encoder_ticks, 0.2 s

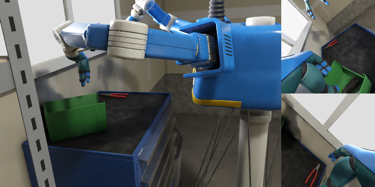R joints 85 61 -43 121 -103 104 -107, 497 -111 319, 0 0 -100, 100 0 0, 96, tips 15 -12 123, 21 106 124, 4 106 125. L joints 82 85 -73 100 127 -63 -43, 546 247 213, 0 2 -100, -33 95 2, 42, tips 15 -18 124, 21 -75 126, 4 -75 126. Torso joints 688. Camera -3 1090 461, 33 -89 -31, -94 -33 -7
3017,2743,1557,3429,872,3228,831,96,15,-12,123,21,106,124,4,106,125,2982,3011,1222,3180,3488,1326,1553,42,15,-18,124,21,-75,126,4,-75,126,688

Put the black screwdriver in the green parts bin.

3016,2743,1556,3426,871,3226,828,96,15,-12,123,21,106,124,4,106,125,2980,3021,1227,3181,3506,1326,1544,42,15,-18,124,21,-75,126,4,-75,126,688
